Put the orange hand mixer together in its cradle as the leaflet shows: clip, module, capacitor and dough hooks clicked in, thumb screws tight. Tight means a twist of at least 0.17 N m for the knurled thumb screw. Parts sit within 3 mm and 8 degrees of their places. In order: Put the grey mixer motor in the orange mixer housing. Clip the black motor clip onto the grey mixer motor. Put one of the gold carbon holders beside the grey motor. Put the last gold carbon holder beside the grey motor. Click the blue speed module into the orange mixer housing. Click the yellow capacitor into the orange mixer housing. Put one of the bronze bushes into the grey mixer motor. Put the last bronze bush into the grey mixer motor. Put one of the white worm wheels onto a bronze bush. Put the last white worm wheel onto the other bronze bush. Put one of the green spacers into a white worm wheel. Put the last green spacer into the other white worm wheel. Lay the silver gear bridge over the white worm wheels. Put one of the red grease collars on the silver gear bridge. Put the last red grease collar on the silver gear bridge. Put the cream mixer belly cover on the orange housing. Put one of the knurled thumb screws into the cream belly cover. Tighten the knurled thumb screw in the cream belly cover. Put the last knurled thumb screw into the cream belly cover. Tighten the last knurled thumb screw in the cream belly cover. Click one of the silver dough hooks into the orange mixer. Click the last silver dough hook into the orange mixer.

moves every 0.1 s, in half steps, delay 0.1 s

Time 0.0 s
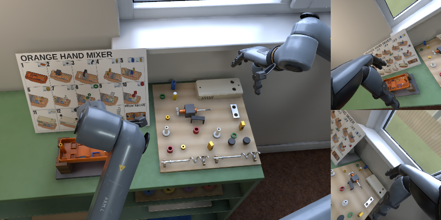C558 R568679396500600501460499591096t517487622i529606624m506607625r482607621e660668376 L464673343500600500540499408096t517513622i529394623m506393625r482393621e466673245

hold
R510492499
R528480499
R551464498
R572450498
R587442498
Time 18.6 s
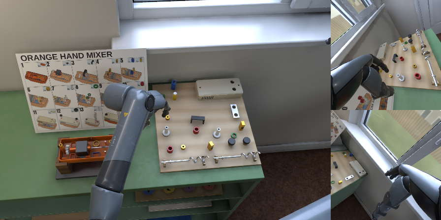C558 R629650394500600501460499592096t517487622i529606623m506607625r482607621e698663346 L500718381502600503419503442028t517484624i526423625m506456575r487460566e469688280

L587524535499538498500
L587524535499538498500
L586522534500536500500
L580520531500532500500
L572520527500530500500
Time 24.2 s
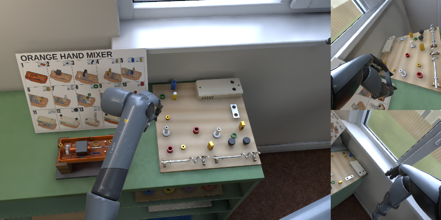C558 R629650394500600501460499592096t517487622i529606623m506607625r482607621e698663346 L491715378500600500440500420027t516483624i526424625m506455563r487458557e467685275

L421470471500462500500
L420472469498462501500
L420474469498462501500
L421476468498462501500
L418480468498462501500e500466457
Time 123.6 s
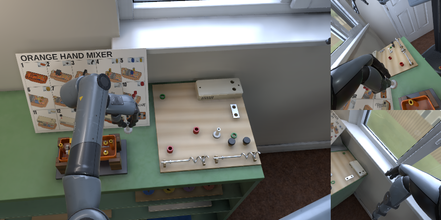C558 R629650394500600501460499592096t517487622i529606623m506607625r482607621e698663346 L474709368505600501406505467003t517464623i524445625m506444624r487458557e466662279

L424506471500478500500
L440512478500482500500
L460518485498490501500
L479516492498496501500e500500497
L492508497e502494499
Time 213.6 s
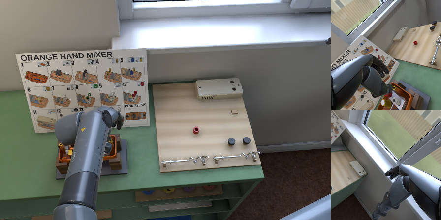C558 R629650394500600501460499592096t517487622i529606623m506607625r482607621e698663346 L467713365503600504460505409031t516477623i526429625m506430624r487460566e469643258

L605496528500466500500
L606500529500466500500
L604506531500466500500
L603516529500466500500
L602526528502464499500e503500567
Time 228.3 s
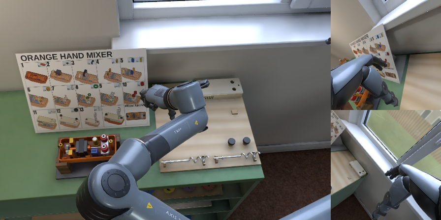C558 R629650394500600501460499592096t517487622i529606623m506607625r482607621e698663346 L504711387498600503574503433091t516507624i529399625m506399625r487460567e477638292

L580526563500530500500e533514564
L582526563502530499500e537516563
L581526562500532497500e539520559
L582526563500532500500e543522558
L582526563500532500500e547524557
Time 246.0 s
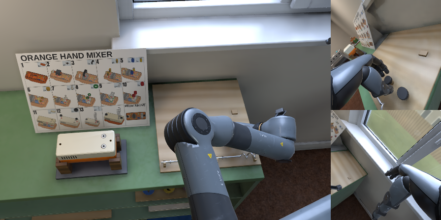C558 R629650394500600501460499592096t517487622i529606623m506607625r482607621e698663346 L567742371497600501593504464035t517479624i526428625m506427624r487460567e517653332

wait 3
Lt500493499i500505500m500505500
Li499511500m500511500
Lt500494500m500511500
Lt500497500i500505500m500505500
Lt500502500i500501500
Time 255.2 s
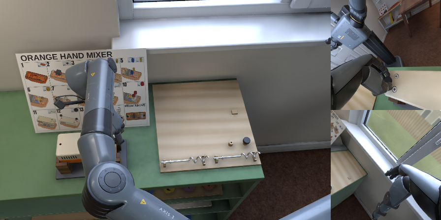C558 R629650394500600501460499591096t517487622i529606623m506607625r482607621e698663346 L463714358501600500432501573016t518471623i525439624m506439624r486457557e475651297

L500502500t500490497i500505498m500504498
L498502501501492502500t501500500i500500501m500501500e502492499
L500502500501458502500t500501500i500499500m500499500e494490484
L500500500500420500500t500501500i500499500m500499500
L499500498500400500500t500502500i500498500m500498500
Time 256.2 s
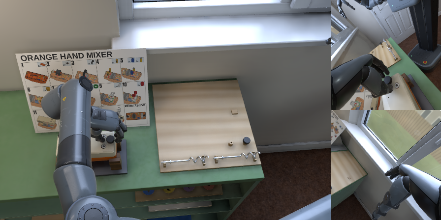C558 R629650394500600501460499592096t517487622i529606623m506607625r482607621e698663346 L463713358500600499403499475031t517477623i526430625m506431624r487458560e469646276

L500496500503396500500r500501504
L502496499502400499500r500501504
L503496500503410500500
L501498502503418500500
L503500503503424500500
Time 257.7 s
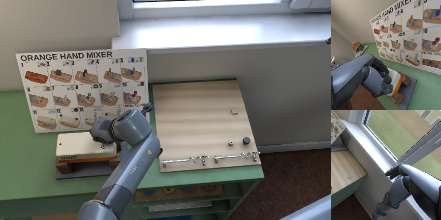C558 R629650394500600501460499592096t517487622i529606623m506607625r482607621e698663346 L463714358501600501593499463031t517477623i526429625m506430624r487459567e469641261

L500502500497426500500
L501500502497468500500
hold
L500500497
hold
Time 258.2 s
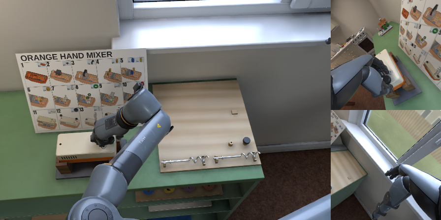C558 R629650394500600501460499592096t517487622i529606623m506607625r482607621e698663346 L463714359500600500599500514031t517477623i526429625m506430624r487459567e471639276

hold
Li500502499m500501500
L499500498t500494500i499506499m500505500
L497500497t500490500i500505500
Lt500496500m500505500
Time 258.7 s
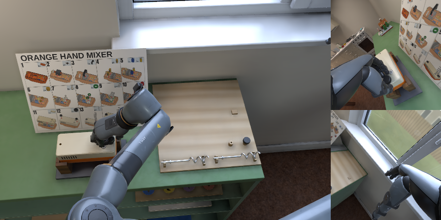C558 R629650394500600501460499592096t517487622i529606623m506607625r482607621e698663346 L463714359500600500599500514028t517476623i525432624m506431624r487459567e471639275

Lt500502500i500504500m500505500
L500502500500532500500t500499500i500501500m500501500e496498471
L500502500500576500500t500491498i500504499m500503499r500500499
L502500499500604500500t501482495i499507498m500505497r500500497
L502498496501610502500t501479493i499509497m500508496
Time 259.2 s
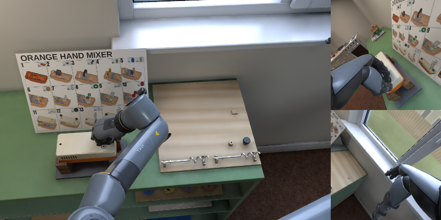C558 R629651395500600501460499592096t517487622i529606623m506607625r482607621e698663346 L463714359501600499599499488019t517472624i525436625m506436624r487459567e470639269

L500498497503610500500t501481494r500500497
L500498500502606499500i499510497m500510496r500500497
L500498500502598499500r500500497
L500498500503590500500r500500497
L499498498503580500500t502481494r500500497
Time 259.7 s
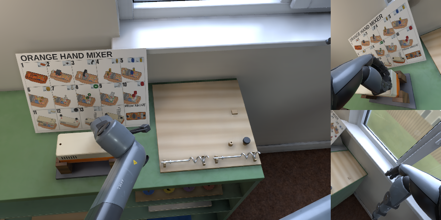C558 R629650394500600501460499592096t517487622i529606623m506607625r482607621e698663346 L463715358501600499545499411016t517469623i525437624m506436624r487459562e470644248

L497498500500572500500
L498498501500566500500r500499498e500486521
L498498501500564500500
L498498501500562500500
L498498501500562500500r500499499
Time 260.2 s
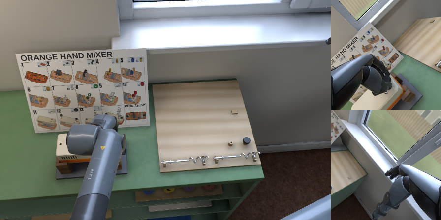C558 R629650394500600501460499592096t517487622i529606623m506607625r482607621e698663346 L463714358500600500480500402016t517469623i525437624m506437624r487459558e470643249

L498498501500564500500
L500498500499570498500
L500498500499582498500
L498498501500594500500e497512588
L498498501500602500500
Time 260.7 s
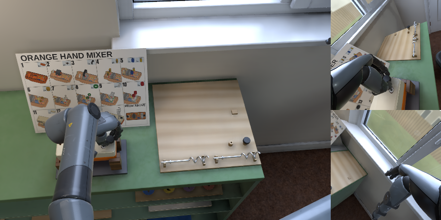C558 R629650394500600501460499592096t517487622i529606623m506607625r482607621e698663346 L463714358500600500426500433016t518469623i525437624m506436624r486458557e468643263

L500498500498608501500
L500498500497612500500e520520605
L500498500497612500500
L501498502498612501500
L501498502497610503500e530510570
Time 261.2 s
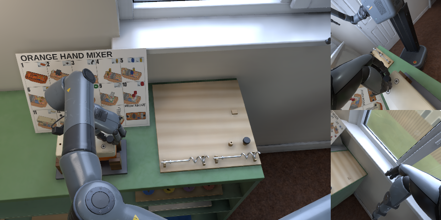C558 R629650394500600501460499592096t517487622i529606623m506607625r482607621e698663346 L463715358501600501403500525016t518469623i525437624m506436624r486458557e471649288

L500496500497578503500
L502496499498534501500
L502496499498508501500t500482494m500509496r500499499
Lt500488497i500507498m500506498
Lt500489497i500506498
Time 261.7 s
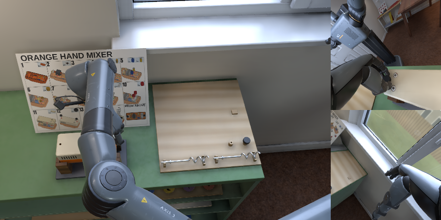C558 R629650394500600501460499592096t517487622i529606623m506607625r482607621e698663346 L463715358501600500432500573016t517469623i525437624m506436624r486457557e475650298

Lt500495499i500503499m500503499
Lt501500500i500499500m500500499r500501501
L499498498t501500500m500499500
Lt500501500i500498500m500499500
Lt500502500i500498500m500498500
Lt500504500i500496500m500496500
Lt500505500i500496500m500495500r500501504
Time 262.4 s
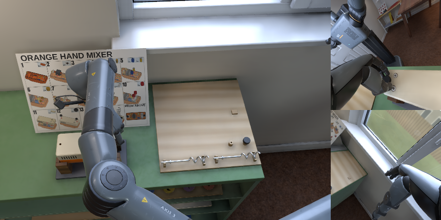C558 R629650394500600501460499592096t517487622i529606623m506607625r482607621e698663346 L463714358500600500432500573022t517472624i525434624m506434625r486458557e475650298

Lm500497500r500502506
Li500498500r500502506
L501500502500498500500r500501505
L502498499500470500500r500500504
L502498499500428500500
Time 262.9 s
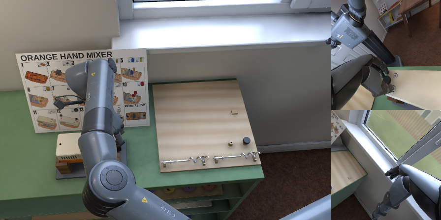C558 R629650394500600501460499592096t517487622i529606623m506607625r482607621e698663346 L462714358500600500431500573030t517477624i526430625m506430624r487460564e475650298

L499498498502402499500e478486445
L500496497502396499500
L502494499502394499500
L503494500502394499500e482476404
L502494499502394499500
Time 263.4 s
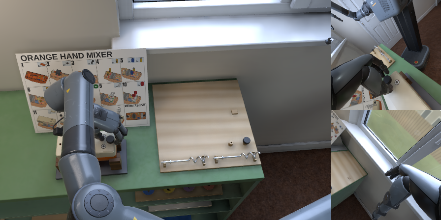C558 R629650394500600501460499591096t517487622i529606623m506607625r482607621e698663346 L463714358500600500400500499031t517477624i526430625m506430624r487460566e470647283

L502496499502394499500
L502496499502396499500
L502496499502398499500e509484410
L503498500503406500500
L504498502503416500500
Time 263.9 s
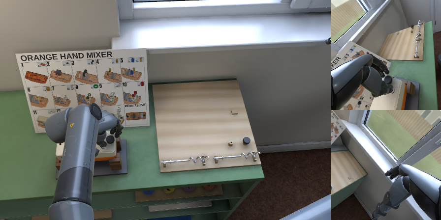C558 R629650394500600501460499592096t517487622i529606623m506607625r482607621e698663346 L463713358500600498444499417031t517477624i526430625m506430624r487460566e469642257

L504500502503424500500
L503500503503428500500
L503502503503428500500
L503502503501424502500
L501502502500420500500
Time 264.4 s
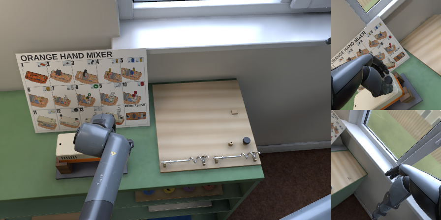C558 R629650394500600501460499592096t517487622i529606623m506607625r482607621e698663346 L463713358501600499513499401031t517477624i526430625m506430624r487460566e470643246

L501502502500416500500
L500504500501406502500e496486546
L498502501501398502500
L500500503500396500500
L500504500498396501500
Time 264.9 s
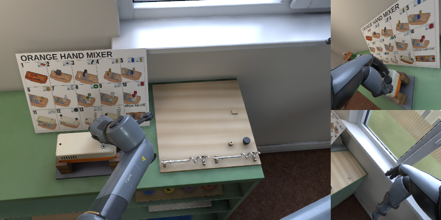C558 R629650394500600501460499592096t517487622i529606623m506607625r482607621e698663346 L463713358501600500582500443031t517477624i526430625m506430624r487460566e469641255

L500504500498394501500e513478603
L500504500497414500500
L502500499497456500500
hold
hold
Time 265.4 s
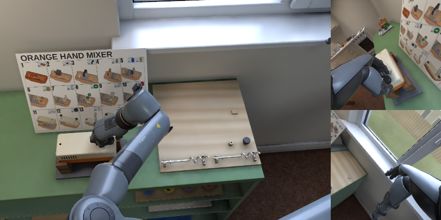C558 R629651395500600501460499592096t517487622i529606623m506607625r482607621e698663346 L463714359500600500599500516031t517477624i526430625m506430624r487460566e472638276

hold
hold
hold
hold
Lt500498500i500502500m500502500
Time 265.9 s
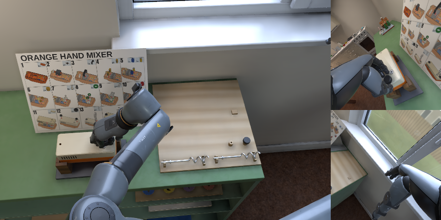C558 R629650394500600501460499592096t517487622i529606623m506607625r482607621e698663346 L463714358500600500599500517031t517477624i526430625m506430624r487460566e472638276

L500500500t500495500i500504500m500505500
L500500503i500504500
Lt500495500i500505500m500505500
Lt500496500i500505500m500505500
Lt500501500i500505500
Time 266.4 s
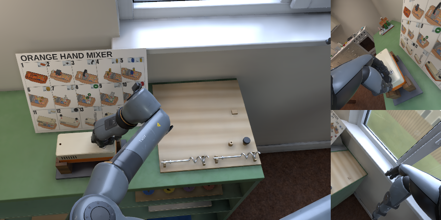C558 R629650394500600501460499592096t517487622i529606623m506607625r482607621e698663346 L463714358500600500599500516021t517472624i525434625m506435624r487460566e472638276

Lt500494498i500502499m500502499
Lt501486496i500505498m500505497r500500497
Lt502478493i499508497m500508496
Lr500500497
L500498500500504500500i499509497m500509496r500500497
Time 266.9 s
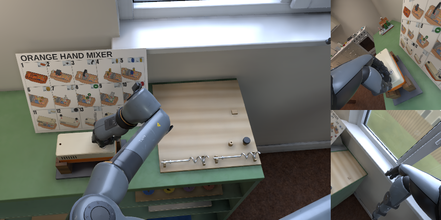C558 R629650394500600501460499592096t517487622i529606623m506607625r482607621e698663346 L463714359501600500599500516017t517470623i525436624m506437624r487460564e472638276

L499498498500540500500r500500497
L500498500500584500500r500500497
L500498497501606502500r500500497e488516399
L500498497503612500500
L502498499502610499500r500499498
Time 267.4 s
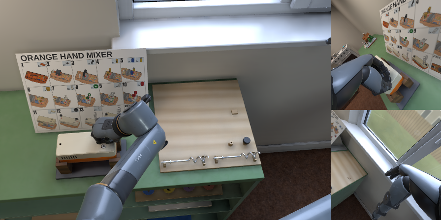C558 R629650394500600501460499592096t517487622i529606623m506607625r482607621e698663346 L463714359500600499594499467017t517470623i525437624m506437624r487460560e470640263

L502498499500608500500
L502498499501598502500
L500498500503588500500r500499499
L500498500502578499500
L499498498502570499500
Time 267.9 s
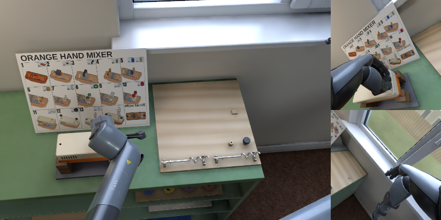C558 R629650394500600501460499591096t517487622i529606623m506607625r482607621e698663346 L463714358500600499529499404016t517469623i525436624m506437624r487458558e470644247

L499498498500566500500
L500498500500564500500e498486528
L500498500500562500500
L500498500500562500500
L500498500500564500500
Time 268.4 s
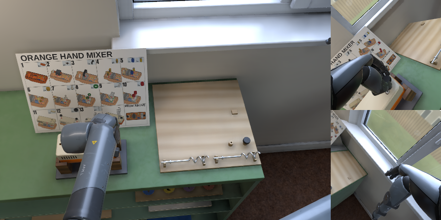C558 R629650394500600501460499592096t517487622i529606623m506607625r482607621e698663346 L463714358500600500469500405016t517469623i525436624m506437624r487458557e470642252

L500498500500570500500
L500498500498582501500
L499498498498594501500e499510589
L499498498500604500500
L500498500500610500500
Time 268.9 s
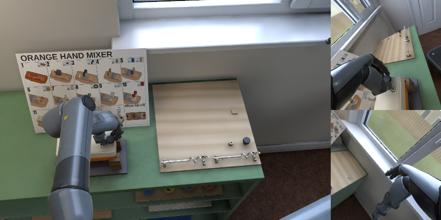C558 R629650394500600501460499592096t517487622i529606623m506607625r482607621e698663346 L463714358500600500415500448016t517469623i525436624m506437624r487458557e468644268

L500498500498612501500e519522606
L499498498497612503500
L499498498497612503500e530514586
L499498498497610503500
L499496498497576503500
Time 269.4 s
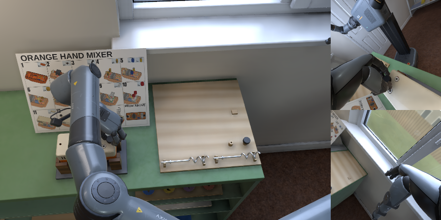C558 R629650394500600501460499592096t517487622i529606623m506607625r482607621e698663346 L463715358501600501411500546016t517469623i525436624m506437624r487458557e473649293

L499496498497532503500
hold
hold
hold
Lt501484495i499508498m500508497r500499499
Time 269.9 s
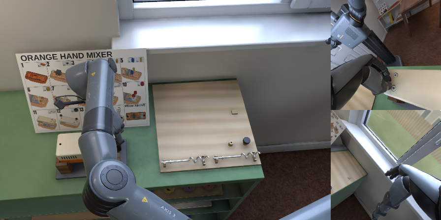C558 R629650394500600501460499592096t517487622i529606623m506607625r482607621e698663346 L463714358500600500431500573016t517469623i525436624m506437624r487458557e475650298

Lt500493498i500504499m500503499
Lt500501500i500499500m500499500r500501500
L500498500t500501500r500501501
Lt500502500i500499500m500499500
Lt500502500i500498500m500498500
Lt500504500i500496500m500496500
hold
Lt500503500i500498500m500497500r500501503
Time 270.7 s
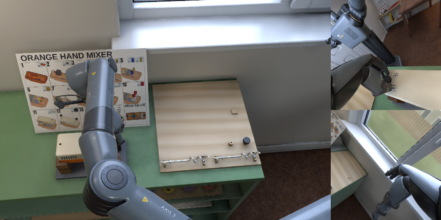C558 R629650394500600501460499592096t517487622i529606623m506607625r482607621e698663346 L463714359500600500431500573026t517474623i525431625m506432624r487458557e476650298

Lt500502500i500499500r500501505
L502500499500498500500r500501505
L502498499500466500500r500501505
L502498499502424499500r500501504e484490464
L499498498502400499500t500501500r500500503
